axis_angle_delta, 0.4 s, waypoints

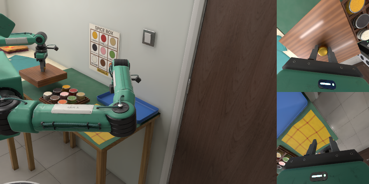R 566 -199 178, -1 0 -100, -27 -96 1, 44. L 416 491 134, 0 0 -100, -51 -86 1, 33. Camera -32 -1078 814, 56 69 -46, 80 -59 10

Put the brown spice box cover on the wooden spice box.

right position: 0.0 0.0 0.0
left position: 2.8 -15.7 0.6; rotation: 0.12 0.13 0.98 0.6; gripper: 2.3
